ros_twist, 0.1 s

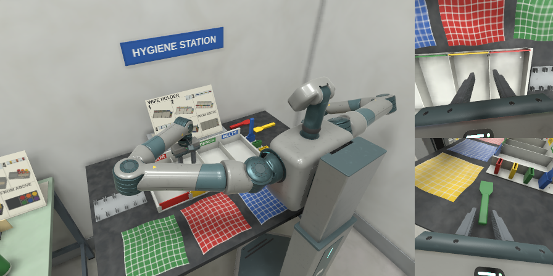R 364 -432 19, -13 75 -64, 99 17 0, 43. L 426 340 152, 0 0 -100, 0 100 0, 52. Base. Camera -369 683 982, 69 -40 -60, -53 -85 -4

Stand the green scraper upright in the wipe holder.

right_twist: {linear: {x: 0.003, y: -0.004, z: -0.005}, angular: {x: 0.00, y: 0.00, z: 0.00}}
right_gripper: {position: 0.043}
left_twist: {linear: {x: 0.000, y: 0.000, z: 0.000}, angular: {x: 0.00, y: 0.00, z: 0.00}}
left_gripper: {position: 0.052}
cmd_vel: {linear: {x: 0.000, y: 0.000}, angular: {z: 0.00}}
